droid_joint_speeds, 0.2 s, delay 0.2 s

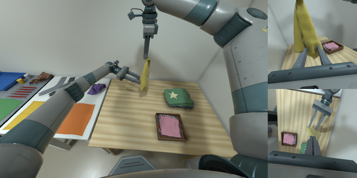R joints 108 27 -86 85 105 -103 -19, 641 -138 399, 0 0 -100, 98 -18 0, 1. L joints 69 10 -73 48 -35 81 -93, 649 -112 204, -45 -87 -21, -89 46 0, 44. Torso joints 733. Base. Camera 137 -10 658, 68 -8 -73, -11 -99 0

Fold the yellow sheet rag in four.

[0.00, 0.00, 0.00, 0.00, 0.00, 0.00, 0.00, 0.98, 0.00, 0.00, 0.00, 0.01, 0.00, -0.01, 0.01, 0.65, 0.000, 0.000, 0.000, 0.00]
